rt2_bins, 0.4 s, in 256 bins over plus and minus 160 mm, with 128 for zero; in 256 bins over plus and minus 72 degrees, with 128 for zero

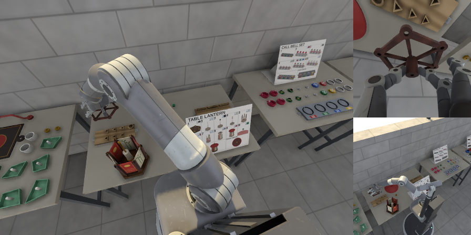R 731 395 976, 49 18 -85, -24 97 7, 24, tips 0 -25 175, 30 95 176, 0 22 177, -30 100 175. Base. Camera 10 133 1681, 55 -19 -81, -33 -95 0

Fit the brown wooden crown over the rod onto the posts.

0 61 109 168 129 128 103 240 128 128 128 128 128 128 128 128 128 128 128 128 128 128 128
